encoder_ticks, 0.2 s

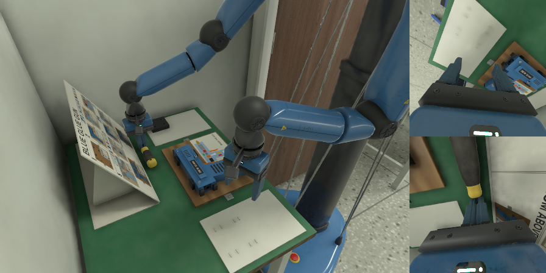R joints 3 36 33 0 -70 81, 608 -242 799, 0 0 -100, 99 11 0, 5. L joints -9 -3 110 0 -108 -141, 411 160 913, 0 0 -100, 50 -87 0, 70. Torso joints 774. Base. Camera 661 542 1432, -28 -73 -62, -93 37 -1
2079,2461,2427,2046,1254,2971,5,1941,2019,3304,2050,822,448,70,774,0,0,2048

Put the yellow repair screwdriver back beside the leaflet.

2080,2469,2406,2047,1268,2971,0,1941,2019,3304,2050,822,448,70,774,0,0,2048
